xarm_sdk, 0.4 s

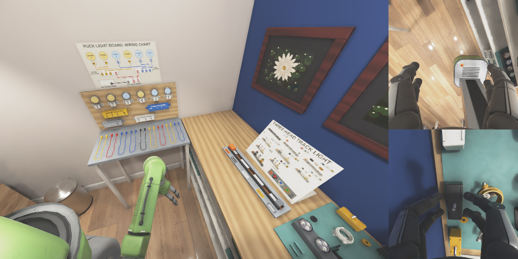R 364 -757 70, 5 -8 -100, -50 86 -10, 40, tips 18 -28 146, 18 28 147, -18 28 146, -18 -28 147. L 390 242 78, 0 0 -100, -1 -100 0, 126, tips 18 74 147, 18 -74 147, -18 -74 147, -18 74 147. Base. Camera 117 16 770, 77 17 -62, 22 -98 0
right.set_servo_cartesian([363.8, -757.0, 70.0, -174.4, 0.2, -149.7])
right.set_gripper_position(268)
right.move_thumb(18.4, -28.0, 146.5)
right.move_index(18.4, 27.7, 146.7)
right.move_middle(-18.4, 28.5, 146.1)
right.move_ring(-18.4, -28.3, 146.6)
left.set_servo_cartesian([389.7, 242.1, 78.0, -179.8, 0.0, -0.3])
left.set_gripper_position(850)
left.move_thumb(18.4, 74.0, 146.6)
left.move_index(18.4, -74.1, 146.5)
left.move_middle(-18.4, -74.1, 146.5)
left.move_ring(-18.4, 74.1, 146.5)
base.move(0.0, 0.0, 0.0)

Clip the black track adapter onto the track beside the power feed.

right.set_servo_cartesian([364.8, -756.8, 48.8, -174.2, 0.2, -149.7])
right.move_index(18.4, 27.7, 146.8)
right.move_ring(-18.4, -28.7, 146.5)
left.set_servo_cartesian([389.9, 242.7, 78.3, -179.8, 0.0, -0.2])
